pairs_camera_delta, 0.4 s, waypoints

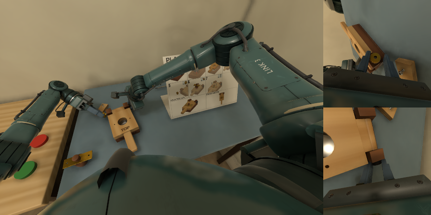R -164 -14 578, -40 32 86, -42 -90 14, 25. L -297 37 537, 77 57 28, -35 1 94, 35. Base. Head -18 48. Camera 464, 0 -67 -74

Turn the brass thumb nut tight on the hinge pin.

R: position x=-1 y=+1 z=+1 rotation rx=-11.3 ry=+5.0 rz=-4.1 grip=-10 | L: position x=+1 y=+0 z=-3 rotation rx=+25.0 ry=-10.5 rz=+9.0 grip=-14 | base forward=+0 left=+0 turn_left=+0.0 | head pan=+0.1 tilt=-0.1
